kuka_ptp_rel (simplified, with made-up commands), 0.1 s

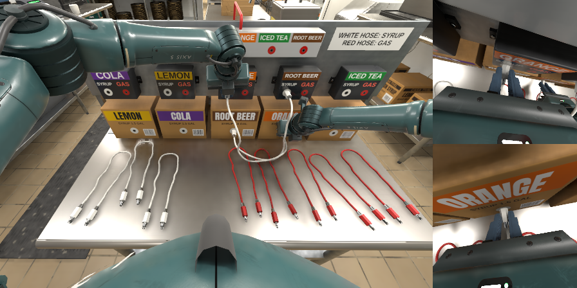R joints 93 42 -123 85 -124 38 -112, 624 -266 52, 59 -1 -81, 0 -100 1, 16. L joints 105 3 -107 68 -101 63 -108, 626 -36 227, 56 -6 -83, -1 -100 7, 14. Torso joints 352. Base. Head 0 46. Camera 107 0 521, 70 0 -71, 0 -100 0

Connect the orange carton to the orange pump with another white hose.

R: GRIP(0.1)
L: PTP_REL {A1 0.35, A2 -1.72, A3 -0.72, A4 -1.50, A5 0.17, A6 1.91, A7 -1.14}
L: GRIP(0.2)
